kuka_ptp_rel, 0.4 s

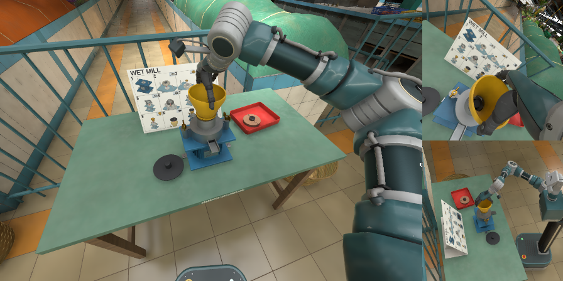R joints 99 34 -77 100 71 -81 53, 583 -15 294, 2 5 -100, 97 24 3, 96, tips 15 -21 119, 21 114 120, 4 114 122, -13 110 121, -28 104 102. Torso joints 604. Base. Head -3 47. Camera 133 -7 565, 67 -4 -74, -6 -100 0

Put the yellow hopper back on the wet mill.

PTP_REL {A1 0.17, A2 -1.29, A3 -1.23, A4 0.62, A5 -1.89, A6 -1.09, A7 0.79}
